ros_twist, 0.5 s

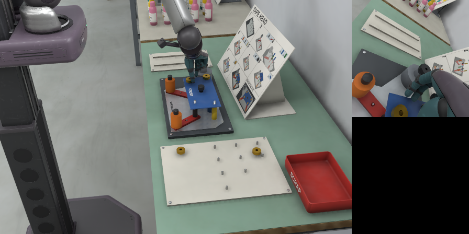R 507 149 94, 1 -1 -100, 33 95 0, 35, tips 8 24 123, 23 74 126, 6 73 126, -10 41 66, -21 39 59. Base. Camera 330 -1174 845, 7 82 -57, 99 -10 -3

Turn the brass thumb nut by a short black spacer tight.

twist: {linear: {x: -0.026, y: -0.008, z: -0.003}, angular: {x: 0.00, y: 0.00, z: 0.00}}
gripper: {position: 0.040}
thumb: {thumb_x: 0.008, thumb_y: -0.001, thumb_z: 0.000}
index: {index_x: 0.000, index_y: 0.000, index_z: 0.000}
middle: {middle_x: 0.000, middle_y: 0.000, middle_z: 0.000}
ring: {ring_x: 0.000, ring_y: 0.000, ring_z: 0.000}
little: {little_x: 0.000, little_y: 0.000, little_z: 0.000}
cmd_vel: {linear: {x: 0.000, y: 0.000}, angular: {z: 0.000}}
